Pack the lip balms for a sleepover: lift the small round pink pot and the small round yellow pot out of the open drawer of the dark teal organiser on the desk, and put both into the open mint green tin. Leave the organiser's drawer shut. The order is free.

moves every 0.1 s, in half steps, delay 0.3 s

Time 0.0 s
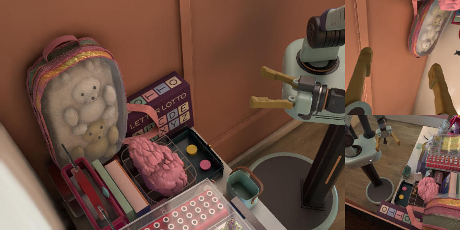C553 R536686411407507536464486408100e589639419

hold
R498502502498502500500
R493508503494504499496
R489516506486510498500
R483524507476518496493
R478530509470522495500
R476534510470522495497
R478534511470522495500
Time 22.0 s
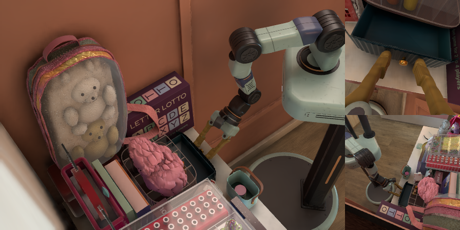C553 R500771416437565456443500582041e534682440

R471500481
R485500491
hold
hold
hold
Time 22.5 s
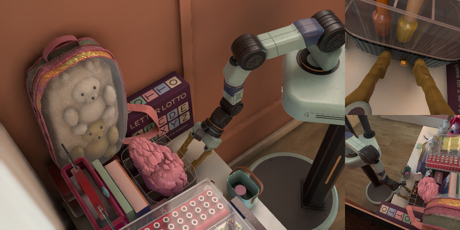C553 R489771408437565456443500582041e535683436

R507498505
R518492511500500500521
R533476522
R542460529500500500540
R545450534500500500540
R543448531500500500540
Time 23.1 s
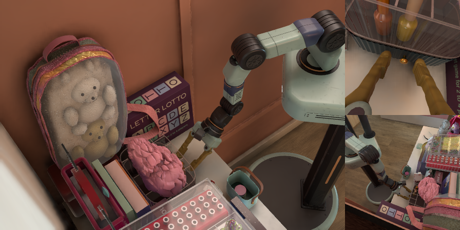C553 R491769409437564456443500582041e534680437

R533460522500500500540
R520474513500500500540
R509488506500500502540
R502496502500500500532
hold
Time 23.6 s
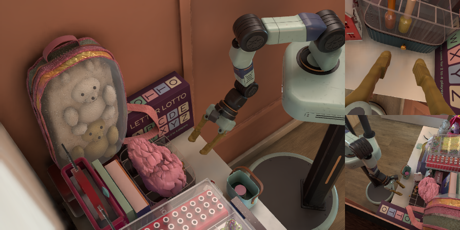C553 R501758416437565456443500582056e535668441

hold
hold
hold
hold
hold
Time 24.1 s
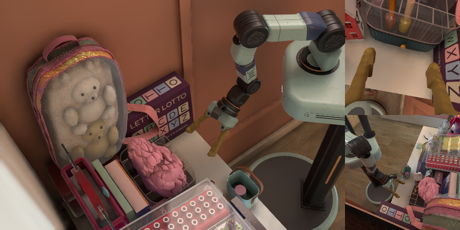C553 R502757417437565457443500582100e535668442

hold
hold
hold
hold
hold
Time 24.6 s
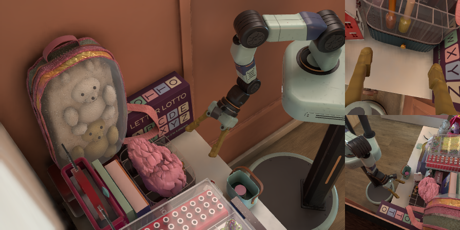C553 R502757417437565457443500582100e535668442

hold
hold
hold
hold
hold
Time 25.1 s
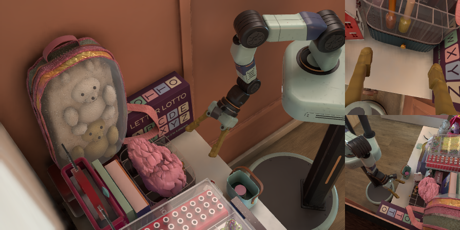C553 R502757417437565457443500582100e535668442

done
